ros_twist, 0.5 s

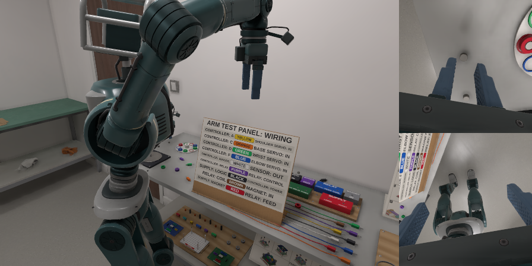R 393 -137 556, 0 0 -100, 0 -100 0, 110. L 76 759 52, 1 -1 -100, 48 -88 1, 27. Base. Camera 229 -815 701, 3 93 -37, 100 -4 0

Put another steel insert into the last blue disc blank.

right_twist: {linear: {x: 0.000, y: 0.000, z: 0.000}, angular: {x: 0.00, y: 0.00, z: 0.00}}
right_gripper: {position: 0.110}
left_twist: {linear: {x: 0.000, y: 0.000, z: -0.005}, angular: {x: 0.00, y: -0.01, z: 0.03}}
left_gripper: {position: 0.027}
cmd_vel: {linear: {x: 0.000, y: 0.000}, angular: {z: 0.000}}
